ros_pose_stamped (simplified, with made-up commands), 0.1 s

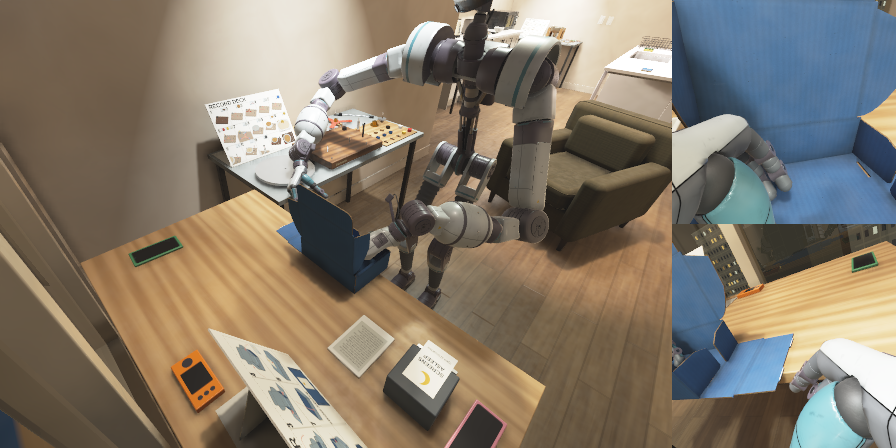R 579 -290 12, -6 79 -61, 99 0 -10, 85, tips 21 -14 152, 22 129 153, 9 54 93. L 709 47 29, 5 -53 -84, -100 -3 -4, 40, tips 21 -28 153, 29 -88 155, 6 -88 154. Base. Camera 1297 519 751, -58 -54 -62, -70 71 4
right_pose: {position: {x: 0.5788, y: -0.2902, z: 0.0122}, orientation: {x: -0.651, y: -0.618, z: -0.276, w: 0.342}}
right_gripper: {position: 0.0853}
right_thumb: {thumb_x: 0.0215, thumb_y: -0.0140, thumb_z: 0.1518}
right_index: {index_x: 0.0217, index_y: 0.1292, index_z: 0.1529}
right_middle: {middle_x: 0.0086, middle_y: 0.0542, middle_z: 0.0932}
left_pose: {position: {x: 0.7091, y: 0.0467, z: 0.0292}, orientation: {x: 0.685, y: -0.673, z: 0.213, w: 0.181}}
left_gripper: {position: 0.0400}
left_thumb: {thumb_x: 0.0214, thumb_y: -0.0276, thumb_z: 0.1532}
left_index: {index_x: 0.0295, index_y: -0.0880, index_z: 0.1549}
left_middle: {middle_x: 0.0058, middle_y: -0.0882, middle_z: 0.1539}
base: {forward: 0.0000, left: 0.0000, turn_left: 0.000}

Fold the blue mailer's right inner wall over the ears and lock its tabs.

right_pose: {position: {x: 0.5805, y: -0.2651, z: -0.0059}, orientation: {x: -0.653, y: -0.618, z: -0.275, w: 0.342}}
right_gripper: {position: 0.0856}
right_thumb: {thumb_x: 0.0219, thumb_y: -0.0143, thumb_z: 0.1515}
right_index: {index_x: 0.0224, index_y: 0.1294, index_z: 0.1532}
right_middle: {middle_x: 0.0083, middle_y: 0.0548, middle_z: 0.0930}
left_pose: {position: {x: 0.7100, y: 0.0463, z: 0.0095}, orientation: {x: 0.688, y: -0.669, z: 0.201, w: 0.195}}
left_gripper: {position: 0.0508}
left_thumb: {thumb_x: 0.0214, thumb_y: -0.0274, thumb_z: 0.1532}
left_index: {index_x: 0.0295, index_y: -0.0881, index_z: 0.1549}
left_middle: {middle_x: 0.0018, middle_y: -0.1093, middle_z: 0.1599}
